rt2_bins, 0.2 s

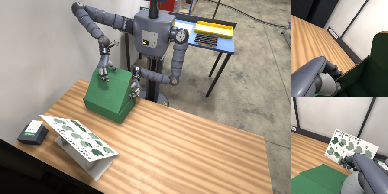R 502 -127 315, 10 43 -90, 99 -1 11, 92, tips 17 -7 124, 21 100 126, 4 99 125, -13 100 121, -27 96 106. L 500 -2 172, 90 -31 -31, -33 -94 0, 0, tips 13 -39 125, 21 -53 125, 4 -53 125, -13 -51 121, -27 -50 109. Base. Camera 1107 331 962, -61 -21 -76, -36 93 2

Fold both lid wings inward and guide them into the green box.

0 126 128 122 127 125 128 13 127 128 128 128 128 128 128 128 128 128 128 128 128 128 128 128 128 128 128 128 128 255 130 128 128 128 127 128 128 128 128 128 128 128 128 128 128 128 128 128
